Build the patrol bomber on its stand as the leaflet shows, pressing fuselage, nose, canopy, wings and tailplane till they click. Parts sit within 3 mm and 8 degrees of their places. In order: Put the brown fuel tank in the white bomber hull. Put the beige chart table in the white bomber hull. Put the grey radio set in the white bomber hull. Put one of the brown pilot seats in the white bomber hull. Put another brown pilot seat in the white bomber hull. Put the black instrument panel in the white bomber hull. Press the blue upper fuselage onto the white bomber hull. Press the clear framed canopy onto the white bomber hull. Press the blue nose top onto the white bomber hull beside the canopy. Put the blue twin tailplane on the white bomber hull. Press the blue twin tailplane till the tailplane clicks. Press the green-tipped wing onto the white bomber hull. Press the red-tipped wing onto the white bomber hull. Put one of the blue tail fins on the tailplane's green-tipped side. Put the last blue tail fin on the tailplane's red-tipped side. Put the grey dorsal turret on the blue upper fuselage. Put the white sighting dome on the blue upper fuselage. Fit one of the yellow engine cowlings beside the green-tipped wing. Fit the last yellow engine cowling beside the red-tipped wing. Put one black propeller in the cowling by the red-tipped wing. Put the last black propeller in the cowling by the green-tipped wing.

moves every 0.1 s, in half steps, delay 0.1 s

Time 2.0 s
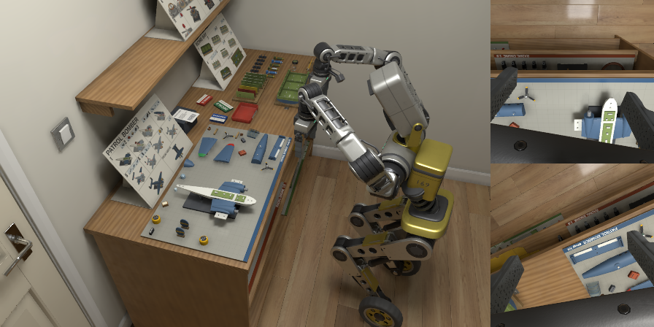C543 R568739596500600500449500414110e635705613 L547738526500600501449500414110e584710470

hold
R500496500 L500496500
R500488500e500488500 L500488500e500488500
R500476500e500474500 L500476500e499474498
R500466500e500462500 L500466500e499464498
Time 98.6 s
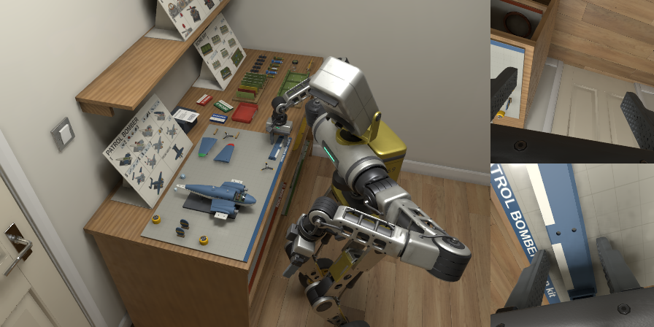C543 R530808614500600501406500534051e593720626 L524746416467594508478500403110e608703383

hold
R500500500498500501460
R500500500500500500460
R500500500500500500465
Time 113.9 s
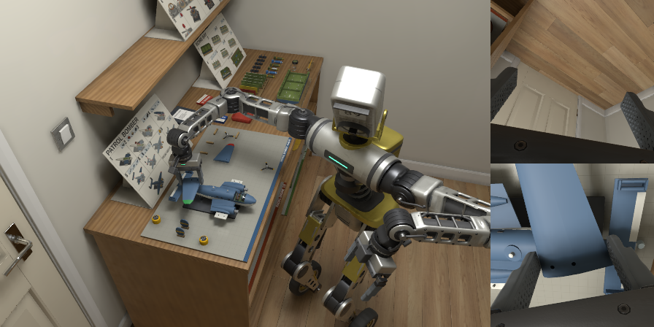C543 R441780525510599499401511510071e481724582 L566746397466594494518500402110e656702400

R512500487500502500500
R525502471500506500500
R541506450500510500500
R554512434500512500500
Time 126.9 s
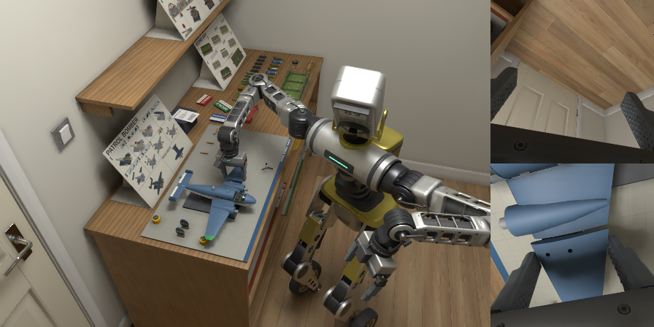C543 R482793544509600497405510530071e509726609 L566746397466594494518500402110e656702400

R500508500
R500508500
R500508500
R500506500
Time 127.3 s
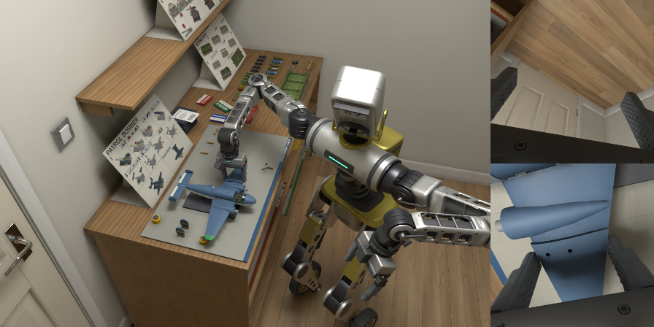C543 R482795544509600497405510530071e508726609 L566746397466594494518500402110e656702400

R500504500
hold
hold
R500508500498500494504
R500514500498500488500
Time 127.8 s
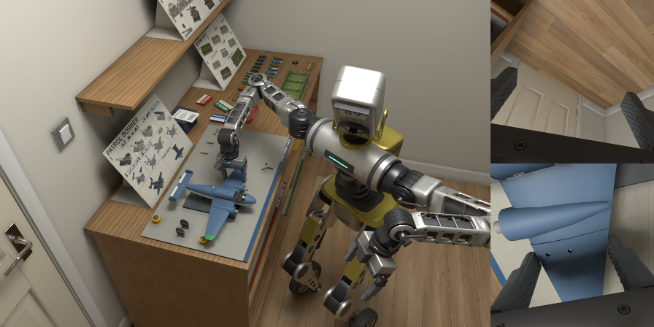C543 R482796544509600497405510530071e508726609 L566746397466594494518500402110e656702400

R500520500496500484500
R500526500496500484500
R500528500498500488500
R500528500499500492500
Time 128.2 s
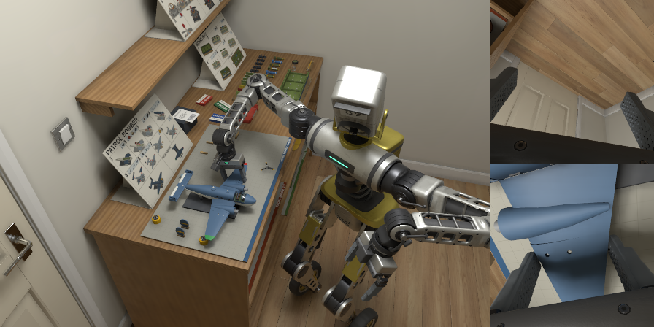C543 R482797544518598494407519530071e507726608 L566746397466594494518500402110e656702400

R497526499
R496522500
hold
R494514500
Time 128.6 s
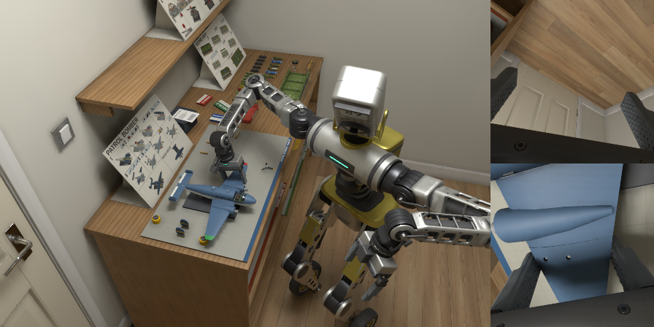C543 R483799544524597492408526529070e506726607 L567746397466594494518500402110e656702400

R494502500501500504504
R494490500
R494488500
hold
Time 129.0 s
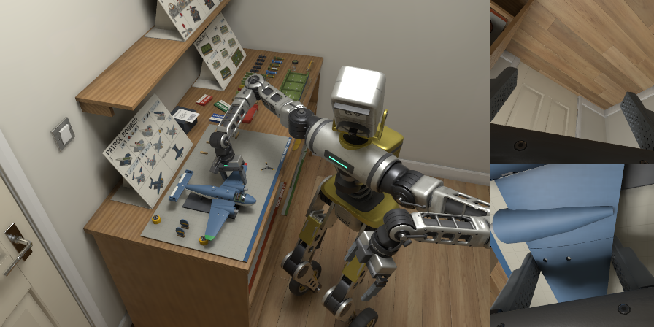C543 R483799544525597492408526529069e506726607 L566746397466594494518500402110e656702400

hold
hold
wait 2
R500500500500500500500
hold
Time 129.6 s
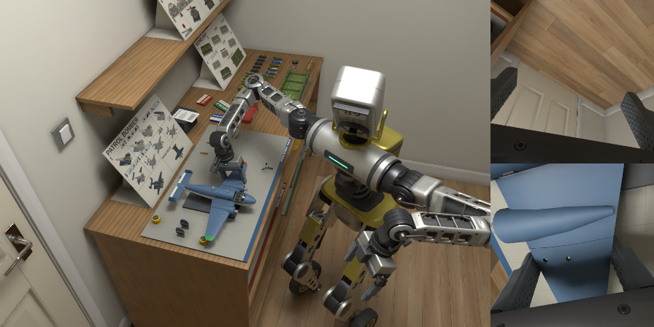C543 R483799544525597493408526529069e505726607 L566745397466594494518500402110e656702400

hold
hold
R499494498501500502523
hold
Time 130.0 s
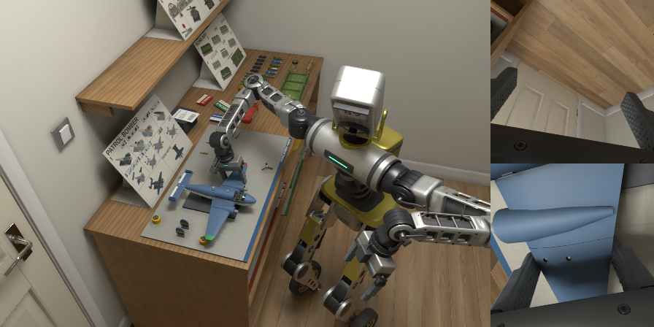C543 R483799544525596493408526529070e505726607 L566746397466594494518500402110e656702400

hold
R501502502
hold
hold
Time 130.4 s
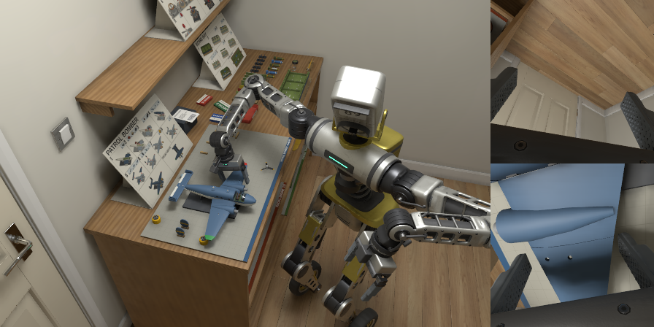C543 R483799544525597493408525529092e505726607 L566746397466594494518500402110e656702400

R496472501499502503500
R493442498500500504500
R483434485501488504500
R470438467501472504460
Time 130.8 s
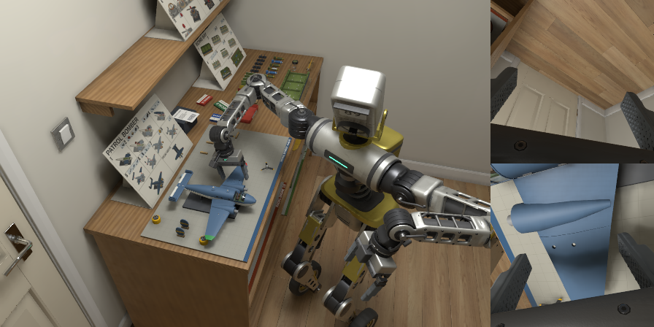C543 R482791543522597493407523528092e507726608 L566746397466594494518500402110e656702400

R448442443500452506460
R432448423501438508460
R420474411500430511467
R416502406498424511500
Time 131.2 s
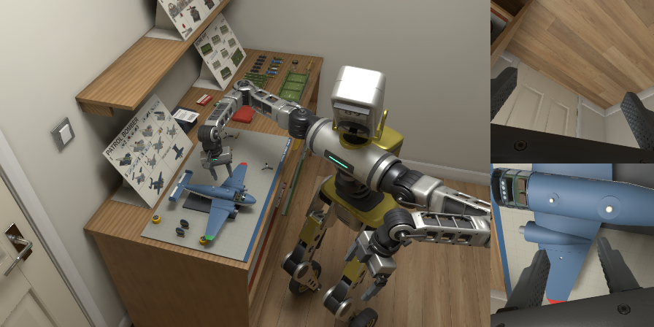C543 R472780532519598500402519498050e493725597 L566746397466594494518500402110e656702400

R416516406496422512500e430494396 Le500500500
R416520404494424511500
R415522402494424511500
R418526403491424510500
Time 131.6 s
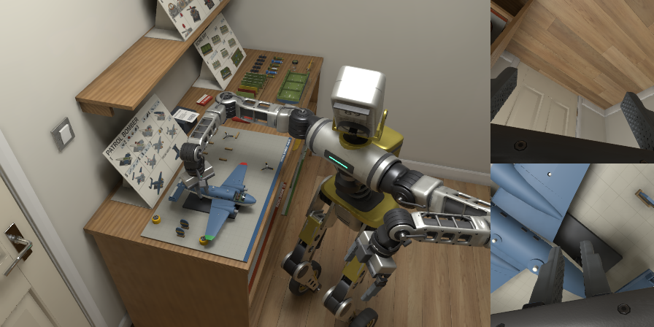C543 R451782509509599506422510438019e477725575 L566746397466594494518500402110e656702400

R419526407490428508500
R426526415490434508500
R442522432492448507500
R459516456493464505500
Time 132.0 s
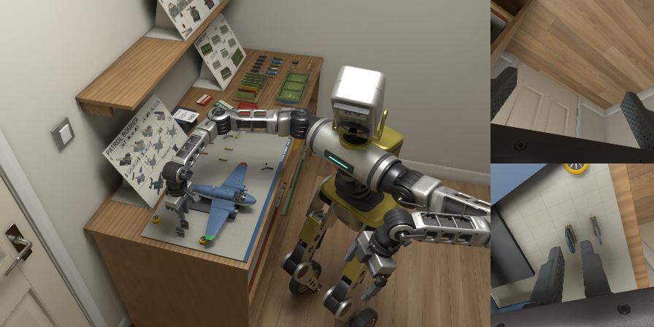C543 R437786491502600503458503409019e470727553 L566746397466594494518500402110e656702400

R479508478497482503500
R492502495499494503500
hold
hold
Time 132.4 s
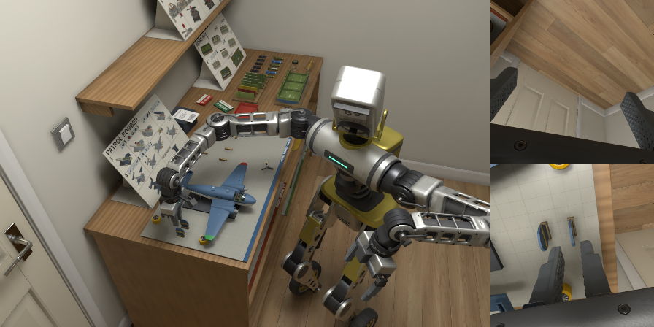C543 R431788485500600500474500403019e470728546 L566746397466594494518500402110e656702400

hold
hold
R500518500500504500500
R500536500500508500500
R500546500500508500500
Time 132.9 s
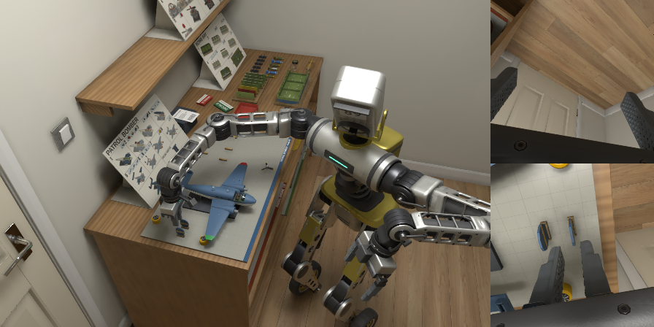C543 R431789485500600500474500404019e470729546 L566746397466594494518500402110e656702400

R500548500
R500542500500502500500
R500534500
R502518499
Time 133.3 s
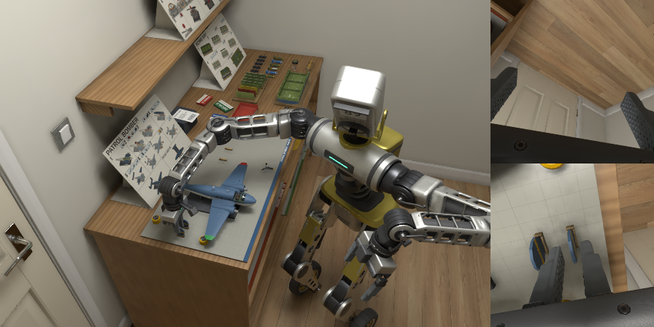C543 R431799485500600500469500405019e470733545 L566746397466594494518500402110e656702400

R502506499
R500500500
hold
R500500500500500500481
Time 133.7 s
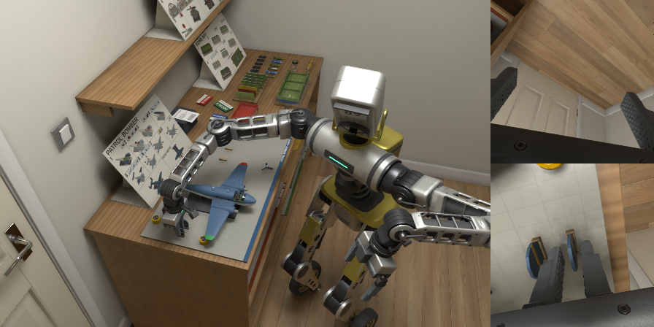C543 R431802485500600500469500405019e470734545 L566746397466594494518500402110e656702400

hold
hold
hold
R500498500
R500490500
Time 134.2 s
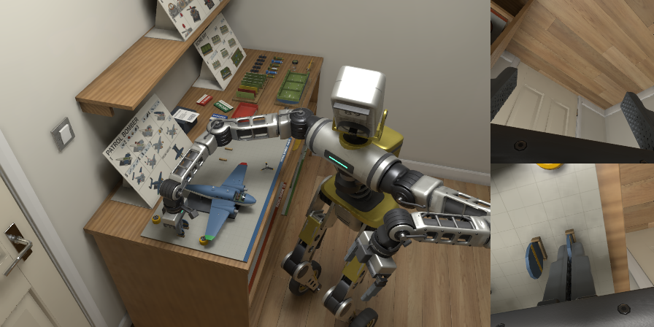C543 R431802485500600500469500405002e470734545 L566746397466594494518500402110e656702400

R499478503e500482506
R496454517
R490434534
R481426563
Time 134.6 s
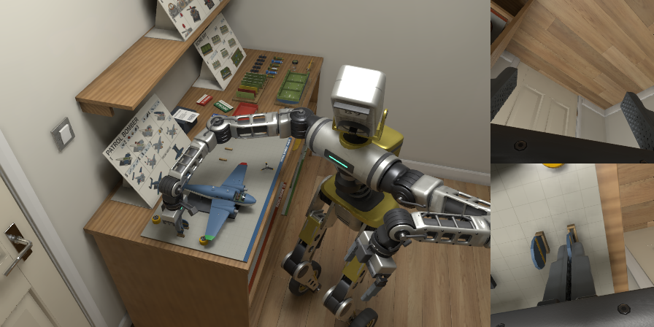C543 R431798486500600500469500405002e470731546 L566745397466594494518500402110e656702400

R476428587
R472440601
R472456599499498498500
R477476580
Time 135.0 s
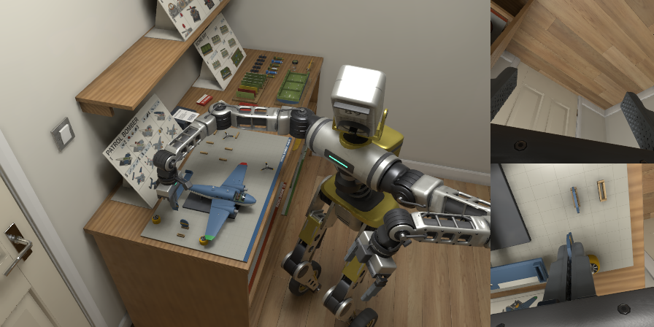C543 R426782503499600500469500405002e472725560 L566746397466594494518500402110e656702400

R484494553
R491504527
R497508508
R500508500
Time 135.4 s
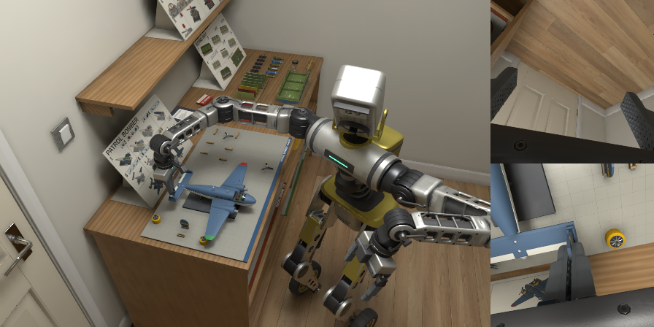C543 R422779516500600499470499405002e474724567 L566746397466594494518500402110e656702400

R500506500
hold
hold
hold
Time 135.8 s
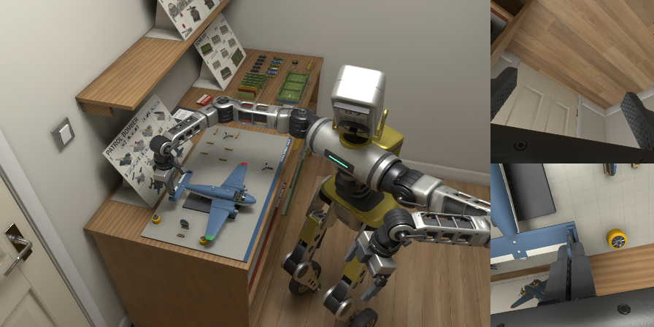C543 R422780516500600500470500405002e474725567 L566746397466594494518500402110e656702400

R500504500
R499510498
R499512498
R500510500
R500506500
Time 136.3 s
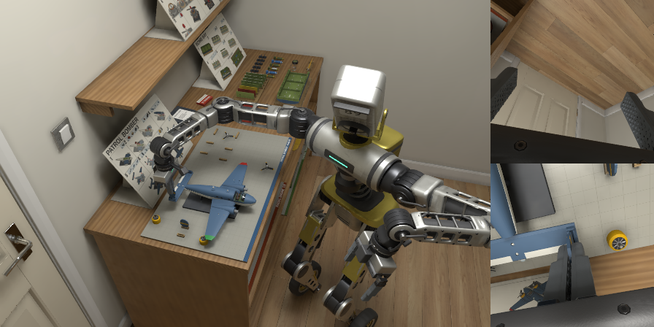C543 R422782516500600500470500405002e474725567 L566746397466594494518500402110e656702400

R500506500
R500508500
R500510500
R500512500
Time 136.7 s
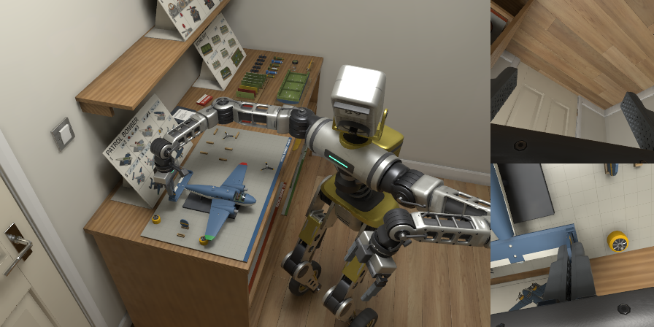C543 R422783516500600499470499405002e474726567 L566746397466594494518500402110e656702400

R500508500
R500504500
hold
hold
R500502500500500500513
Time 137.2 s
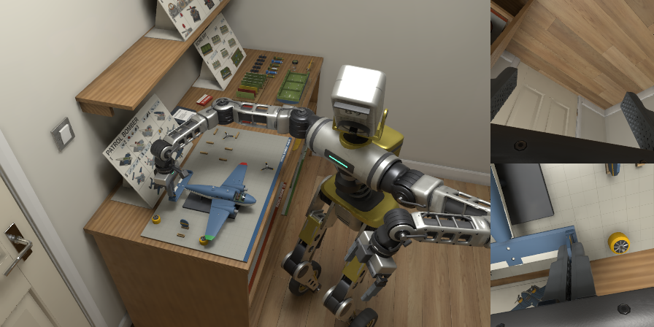C543 R422785516500600500470500405002e474726567 L566746397466594494518500402110e656702400

hold
hold
hold
R500500500
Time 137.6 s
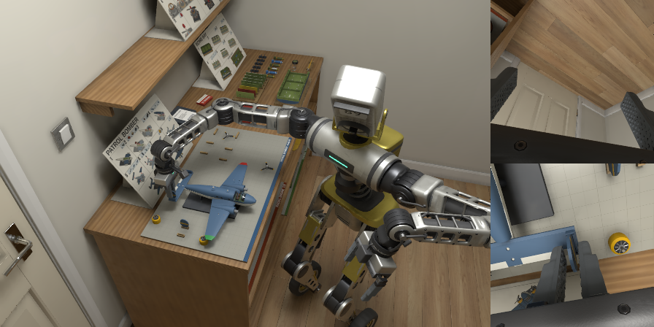C543 R422785516500600500470500405015e474726567 L566746397466594494518500402110e656702400

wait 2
R500474500
R501450497
R511448483
R521466466502500499504
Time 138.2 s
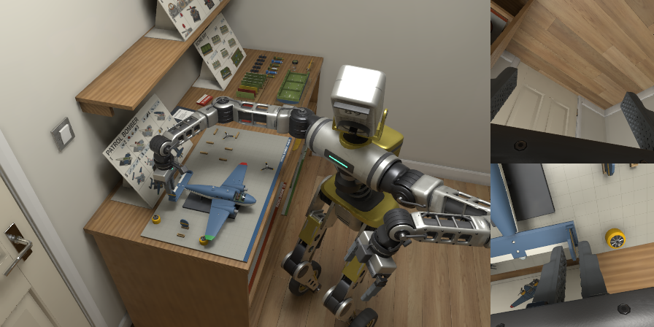C543 R422778515500600499470499405015e474725567 L566746397466594494518500402110e656702400

R530500445
R538532432500500500500
R538552432
R533552442e493512471
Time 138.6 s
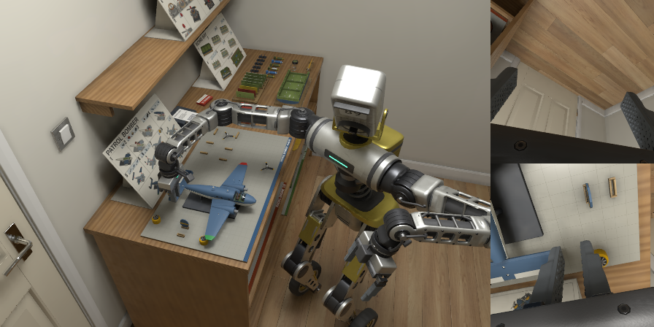C543 R429780503500600500470500405019e472725562 L566746397466594494518500402110e656702400

R525542458e496508478
R517528472e495504482
R509514486e498504490
hold
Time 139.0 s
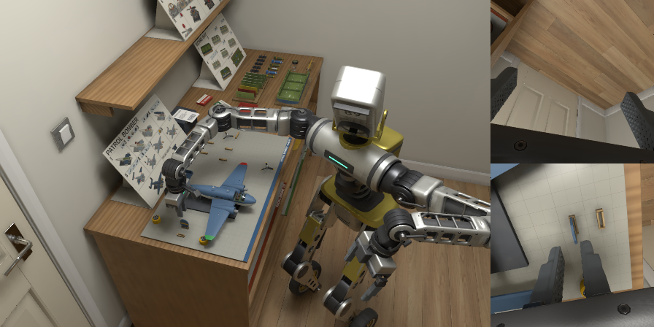C543 R434788495500600500470500405019e471727557 L566746397466594494518500402110e656702400

hold
hold
R500518500
R500536500
